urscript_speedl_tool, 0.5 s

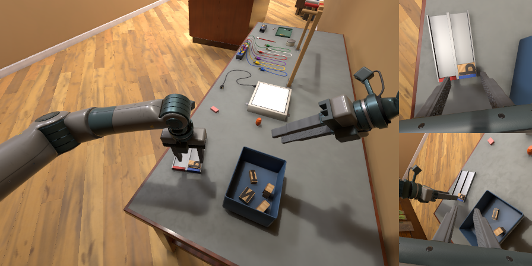R 225 377 331, -62 72 30, 77 62 12, 37. L -27 560 382, 11 98 14, 99 -9 -14, 68. Camera 648, 1 74 67, 100 -1 0

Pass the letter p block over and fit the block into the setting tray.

speedl(in_tool([0.000, 0.000, 0.000, 0.00, 0.00, 0.00]), a=5) # right
rq_move(181) # right
speedl(in_tool([-0.020, -0.014, -0.080, -0.21, 0.29, -0.01]), a=5) # left
rq_move(120) # left
